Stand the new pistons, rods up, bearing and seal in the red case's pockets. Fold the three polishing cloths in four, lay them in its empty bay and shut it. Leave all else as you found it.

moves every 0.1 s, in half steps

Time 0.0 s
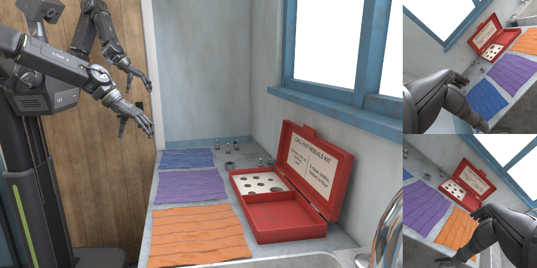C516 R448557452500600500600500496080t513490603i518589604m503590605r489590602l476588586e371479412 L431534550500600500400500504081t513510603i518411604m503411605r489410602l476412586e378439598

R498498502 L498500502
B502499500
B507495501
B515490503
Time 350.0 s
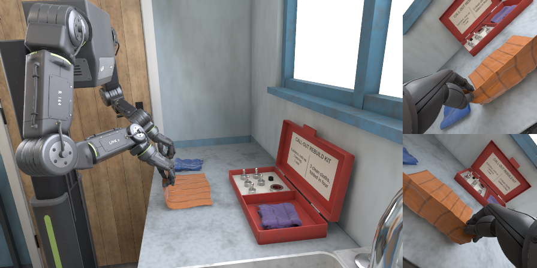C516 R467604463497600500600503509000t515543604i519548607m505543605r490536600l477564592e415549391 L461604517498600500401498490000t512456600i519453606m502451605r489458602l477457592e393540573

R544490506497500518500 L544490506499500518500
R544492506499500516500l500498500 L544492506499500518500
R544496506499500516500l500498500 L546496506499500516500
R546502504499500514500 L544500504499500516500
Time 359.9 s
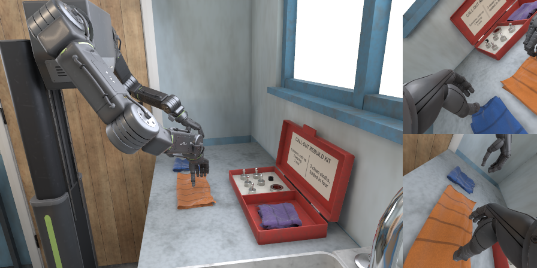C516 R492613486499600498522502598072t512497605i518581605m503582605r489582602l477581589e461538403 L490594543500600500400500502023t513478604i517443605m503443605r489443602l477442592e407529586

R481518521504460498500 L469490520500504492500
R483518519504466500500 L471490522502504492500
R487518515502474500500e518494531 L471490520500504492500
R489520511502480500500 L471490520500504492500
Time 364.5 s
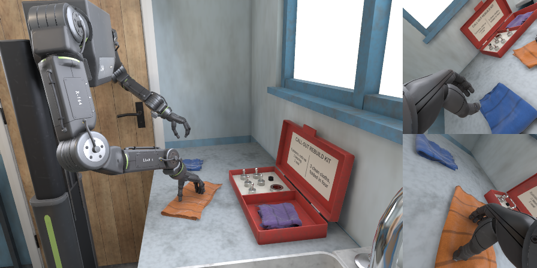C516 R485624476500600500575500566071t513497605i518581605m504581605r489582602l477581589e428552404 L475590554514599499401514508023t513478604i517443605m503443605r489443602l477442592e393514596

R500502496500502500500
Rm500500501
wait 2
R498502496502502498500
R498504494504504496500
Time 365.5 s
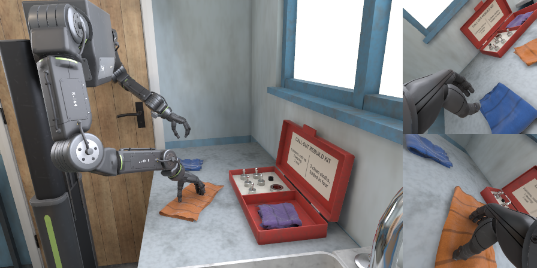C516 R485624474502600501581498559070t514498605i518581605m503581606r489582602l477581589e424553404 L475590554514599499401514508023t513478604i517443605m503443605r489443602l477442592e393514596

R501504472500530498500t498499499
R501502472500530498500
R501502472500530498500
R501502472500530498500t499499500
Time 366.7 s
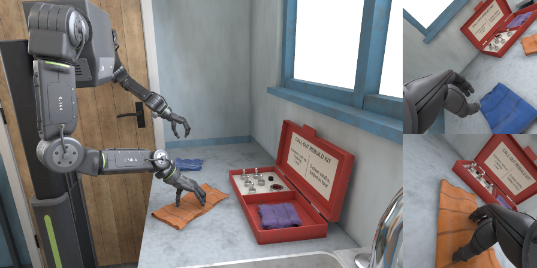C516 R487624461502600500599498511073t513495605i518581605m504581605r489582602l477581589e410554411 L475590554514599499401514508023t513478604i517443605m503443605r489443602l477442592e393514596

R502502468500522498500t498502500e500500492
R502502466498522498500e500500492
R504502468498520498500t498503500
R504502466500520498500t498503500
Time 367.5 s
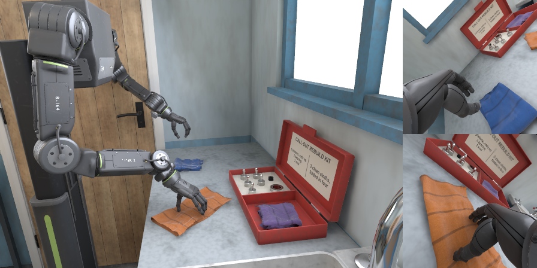C516 R488624451502600500599498486071t512497604i518581605m504581605r489582602l477581589e408554410 L475590554514599499401514508023t513478604i517443605m503443605r489443602l477442592e393514596

R504502468500520498500e496500502
R504502468500520498500t500502500m499500500e502498496
R504502466498522498500t500501501e506498492
R502502466498522500500e506498492
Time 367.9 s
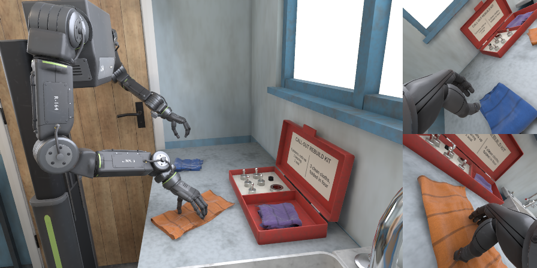C516 R489624446503600499596497474071t512497604i518581605m503581605r489582602l477581589e408554409 L475590554514599499401514508023t513478604i517443605m503443605r489443602l477442592e393514596

R502502468500520500500e504500496
R503502472500516500500
R501502480500512498500
Rt499503500
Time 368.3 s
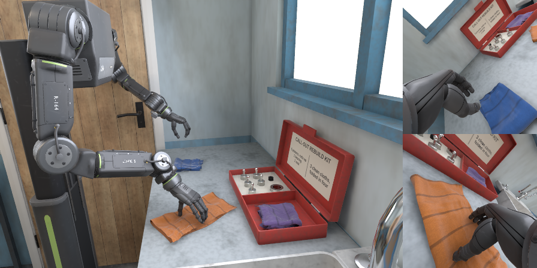C516 R489624442502600499593498464072t513496605i518581605m503581605r489582602l477581589e408554409 L475590554514599499401514508023t513478604i517443605m503443605r489443602l477442592e393514596

hold
hold
hold
R500504498500500502500t500503500
R500504498500500504500
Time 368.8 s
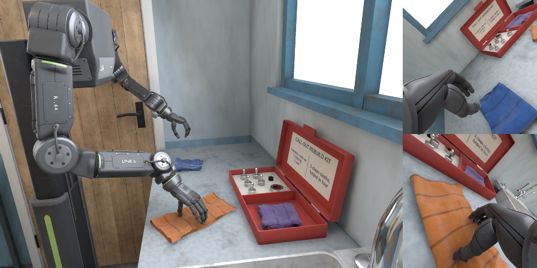C516 R489624441502600499593497463072t512497604i518581605m503581605r489582602l477581589e408554409 L475590554514599499401514508023t513478604i517443605m503443605r489443602l477442592e393514596

R502504496502510504500
R502504494502522502500t500503501e509504514
R500504492500532500500m500500501e515504515
R500504492500538500500e515504521
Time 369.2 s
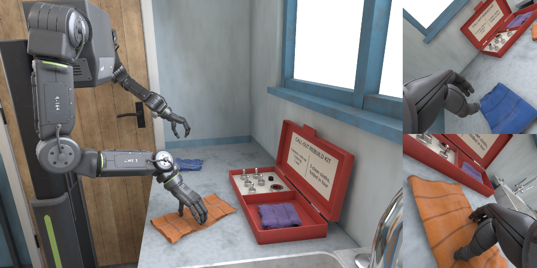C516 R489624441501600499589499454071t511498605i518581605m503582605r489582602l477581589e409554411 L475590554514599499401514508023t513478604i517443605m503443605r489443602l477442592e393514596

R500504492500540500500
R500504492500540500500t502501500
R500504494500538502500
R500504492500538502500
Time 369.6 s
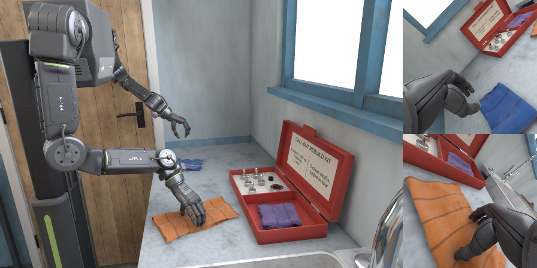C516 R489624440501600499578499437071t511498605i518581605m504582605r489582602l477581589e411555416 L475590554514599499401514508023t513478604i517443605m503443605r489443602l477442592e393514595

R500504492500538500500t502500501
R500504492500538500500
Rt502500500m499499501e504502536
R500504496500514502500
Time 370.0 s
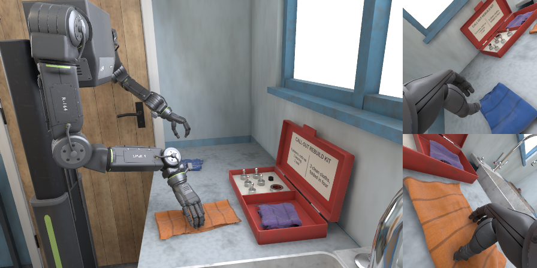C516 R490624439501600499562499421072t511497605i518581605m504582605r489582602l477581589e412556422 L475590554514599499401514508023t513478604i517443605m503443605r489443602l477442592e393514595

Rt503501500
hold
R498504498502502500500
hold
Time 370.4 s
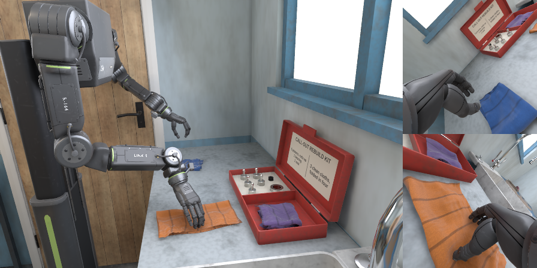C516 R490624439500600498560499420071t513497605i518581605m504582606r489582602l477581589e412556424 L475590554514599499401514508023t513478604i517443605m503443605r489443602l477442592e393514596

hold
hold
R498498498
R498492498m499499500
R498484498m499499500
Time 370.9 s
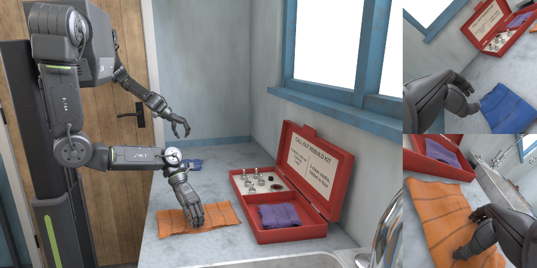C516 R490624439500600499560499420071t514498605i518581605m503581606r489582602l477581589e412556424 L475590554514599499401514508023t513478604i517443605m503443605r489443602l477442592e393514596

R498478498t499500500
R496478498
R492480498500496500500m501501500
R488482497500486498500
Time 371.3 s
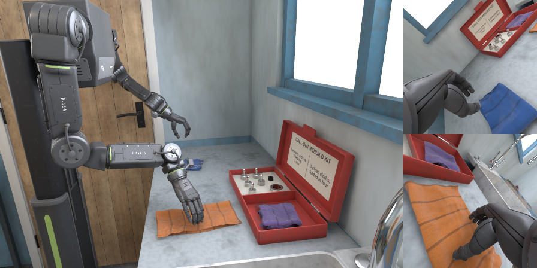C516 R489620439500600499560499420071t513498605i518581605m503581606r489582602l477581589e410556423 L475590554514599499401514508023t513478604i517443605m503443605r489443602l477442592e393514596

R482482497498476494500
R476484493496466492500
R472484491496462492500
R468486492494458492500
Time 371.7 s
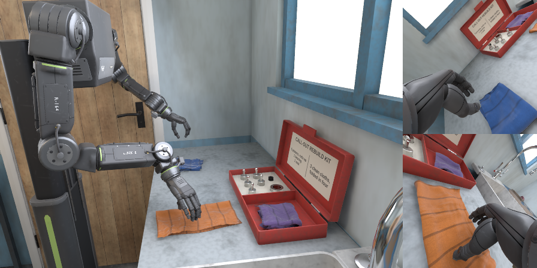C516 R486617438504600497573495431071t513497605i518581605m504582606r489582602l477581589e404555417 L475590554514599499401514508023t513478604i517443605m503443605r489443602l477442592e393514596

R468486492496458492500
R468486494495458490500
R468486494495458490500e472478431
R468486494495458490500e478476431
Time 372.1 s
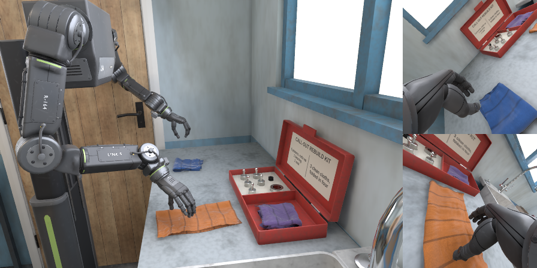C516 R481615437510599496587489452071t513497605i518581605m504582606r489582602l477581589e398551406 L475590554514599499401514508023t513478604i517443605m503443605r489443602l477442592e393514596

R468490492496460492500e480474431
R464494492495460490500
R462496492495462488500
R456504492497466488500
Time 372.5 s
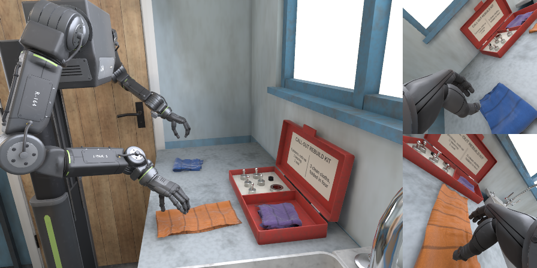C516 R475613436517598496595483474071t513497605i518581605m504582606r489582602l477581589e394547395 L475590554514599499401514508023t513478604i517443605m503443605r489443602l477442592e393514596

R452508493499468486500
R450514493499470486500
R450516493499470486500
R450518493499472486500
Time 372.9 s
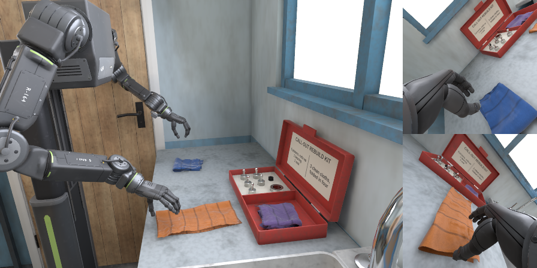C516 R467615436526597498596474492071t513497605i518581605m504582606r489582602l477581589e389542389 L475590554514599499401514508023t513478604i517443605m503443605r489443602l477442592e393514596

R450518493499472486500
R456516494499476488500
R464514494499480490500
hold
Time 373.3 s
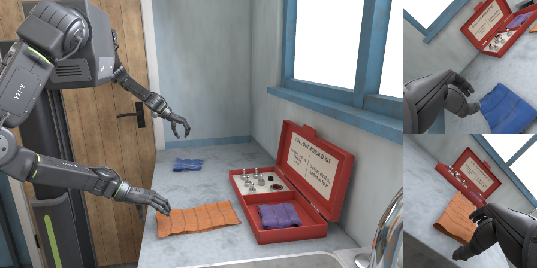C516 R460618435533594502594467507071t513497605i518581605m504582606r489582602l477581589e386538385 L475590554514599499401514508023t513478604i517443605m503443605r489443602l477442592e393514596

R490504497
hold
hold
hold
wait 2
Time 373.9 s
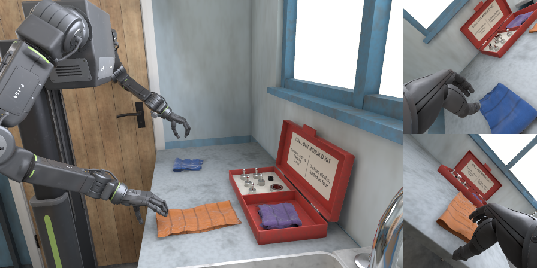C516 R459618434534594503594466509071t513497605i518581605m504582606r489582602l477581589e386538385 L475590554514599499401514508023t513478604i517443605m503443605r489443602l477442592e393514596

R498508500t499495499i500504500m500505499r500505500l500505498
R496516500502498498500
R494522500502498496500i500504500
R494526498t500498500m500501500
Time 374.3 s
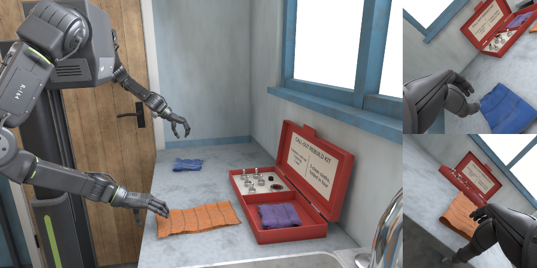C516 R458621435535594504593465509080t512493604i518587605m504587605r489587602l477586587e387539385 L475590554514599499401514508023t513478604i517443605m503443605r489443602l477442592e393514596

R494526498502500496500
R494526498502500496500
R496522498
R496518498500500498500
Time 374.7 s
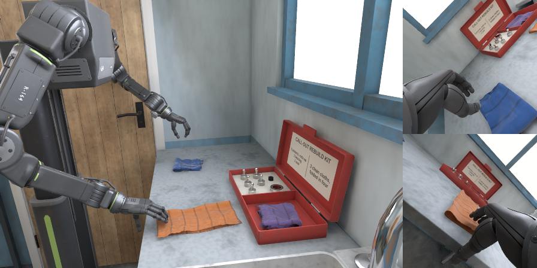C516 R457625435537593504592463509080t513492604i518587605m504587605r489587602l477586587e388540387 L475590554514599499401514508023t513478604i517443605m503443605r489443602l477442592e393514596

R498514498
R500512500
R502510500
R500510500
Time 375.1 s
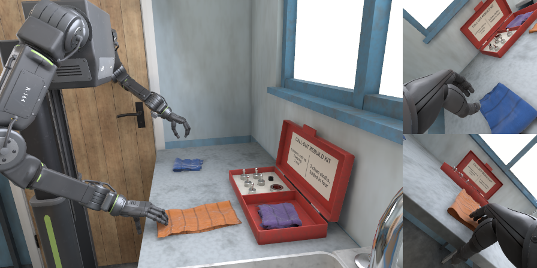C516 R457627435537593504592462509080t513492604i518587605m504587605r489587602l477586587e389541388 L475590554514599499401514508023t513478604i517443605m503443605r489443602l477442592e393514596

R500512498
R500510498
R500508498
hold
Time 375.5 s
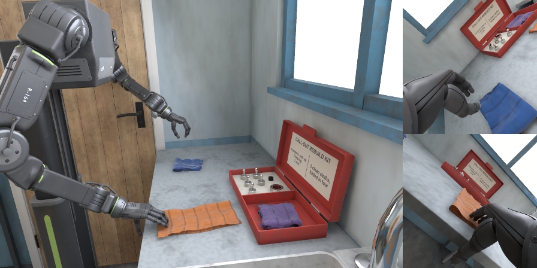C516 R457629434537593504592462509080t513492604i518587605m504587605r489587602l477586587e390542389 L475590554514599499401514508023t513478604i517443605m503443605r489443602l477442592e393514596

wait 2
R498500500t500503501m500499500r500496500l500498501
R496498498t500509502i500497501m500497501r500494500l500496502
Rt500503500i500499500m500497500r500499500l500501500
R494498498t500503499i500496500m500495500r500497500l500500501
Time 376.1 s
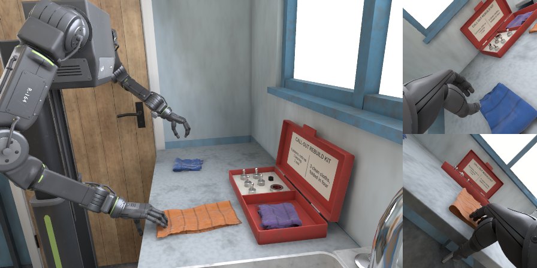C516 R457629435537593504592462509074t513498605i518585606m504585605r489583602l477584588e390542389 L475590554514599499401514508023t513478604i517443605m503443605r489443602l477442592e393514596

R494498498t500501499i500498500m500495500
R494498498t500503499i500496499m500495500r500496500l500497501
R494498498t500505501i500499500m500498500l500496502
R494498498t500515501i500496501m500496500r500497500l500497502
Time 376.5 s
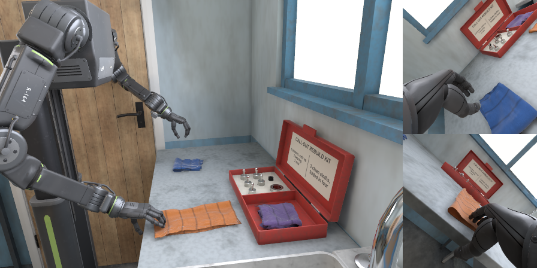C516 R456628434537593504592462509067t513501604i518581606m504580605r489579602l477580590e389542388 L475590554514599499401514508023t513478604i517443605m503443605r489443602l477442592e393514596

R494498498t500503500i500499499m500495500r500496500l500497501
R494498498t500501499i500495499m500495500r500496500l500496501
R494498498i500493499m500495500r500496500l500497501
R494498498t500507500i500500501m500497500r500498500
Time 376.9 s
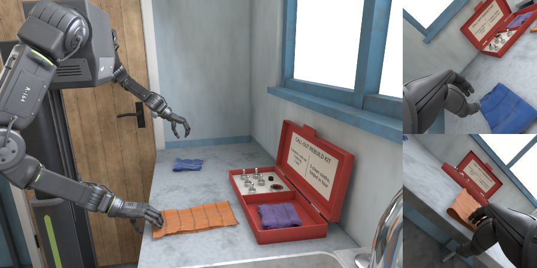C516 R455628434537593504592462509058t513506605i518577606m504576605r489575602l477576591e388541388 L475590554514599499401514508023t513478604i517443605m503443605r489443602l477442592e393514596

R494498498t501520498i500495501m500493500r500497500l500498501
R494498500t500503500i500495499m500496500r500496500l500495500
R494498500i500494499m500495500r500495500
R494498498i500493499m500495500r500495500l500496500
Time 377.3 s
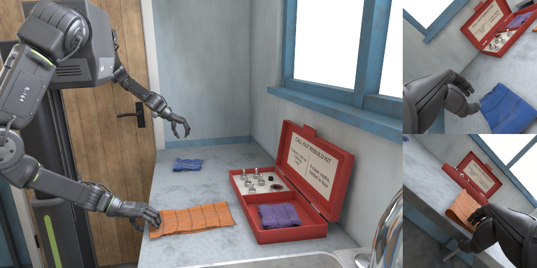C516 R454627434537593504592462509044t513515604i518572606m504572605r489571602l477571592e388541388 L475590554514599499401514508023t513478604i517443605m503443605r489443602l477442592e393514596

R494498498i500496500m500495500r500496500l500498500
R494498498i500495500m500495500r500495500l500496500
R494498498i500495500m500495500r500497500
R494498498t500509499m500498499r500496500l500496500
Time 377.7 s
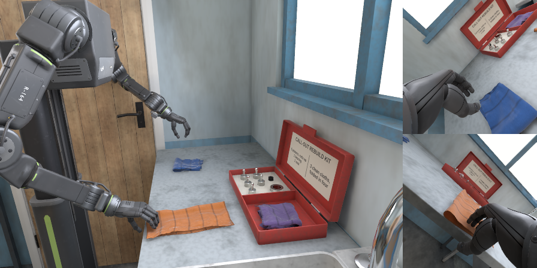C516 R453627434537593504592462509043t513511604i518566606m504567605r490565602l477566592e387540387 L475590554514599499401514508023t513478604i517443605m503443605r489443602l477442592e393514596

R494498498t501521497i500491499m500495499l500497500
R494498498t500503500i500495500m500496500r500496500l500496500
R494498498t500500501i500496500m500496501r500497500l500497500
R494498498t499498501i500496500m500496501r500495500l500496500
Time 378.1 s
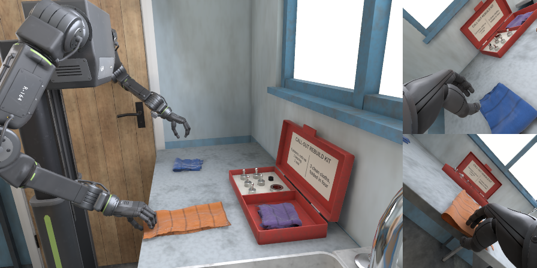C516 R452626434537593504592462509029t513520604i518561605m504562605r490561602l477562592e387540387 L475590554514599499401514508023t513478604i517443605m503443605r489443602l477442592e393514596

R494498498i500496500m500495500
R494498498t500504500i500495500m500494500r500496500l500496500
Ri500496500m500494500l500497500
R494498498t501508498i500494499m500497499r500495500l500495500
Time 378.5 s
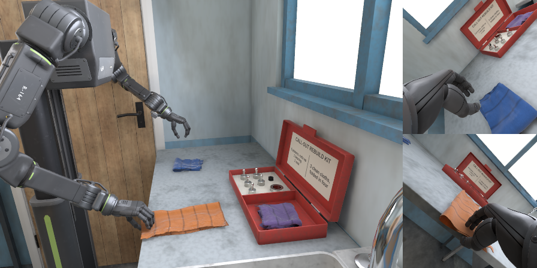C516 R451626434537593504592462509021t513523604i518556606m504558606r490556602l477558592e386539387 L475590554514599499401514508023t513478604i517443605m503443605r489443602l477442592e393514596

R494498498t502521492i500488496m500493497r500495500l500495500
R494498498t504531485i499482493m500490496l500495500
R494498498r500497500
R494498498t503518491i499487495l500498500
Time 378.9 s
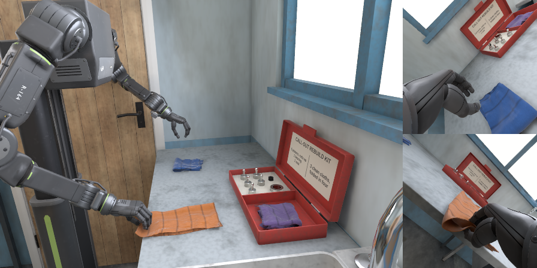C516 R450625434537593504592462509000t514538600i517549603m504551603r490551602l477552592e386539386 L475590554514599499401514508023t513478604i517443605m503443605r489443602l477442592e393514596

R494498498t503518490m500495498r500498500l500498500
Rt503519489i500485494m500494498r500497500l500497500
Rt503520489i501483493m500493498
R498500498r500498500
